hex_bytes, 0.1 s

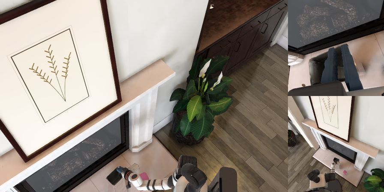R -108 2033 757, -60 59 55, 74 15 65, 12. Camera 2574, 3 82 56, 100 -3 0

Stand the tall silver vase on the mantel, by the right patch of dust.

8028178078457F57D0A5E
